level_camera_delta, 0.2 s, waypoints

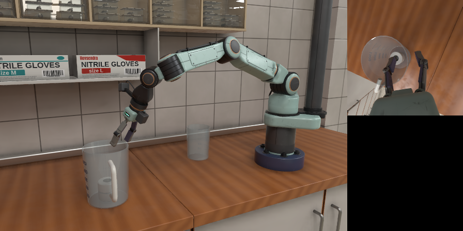R -143 228 754, -44 87 23, 53 4 85, 46. Camera 386, 0 21 98, 100 0 0

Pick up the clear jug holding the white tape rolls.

R494524504500501500493
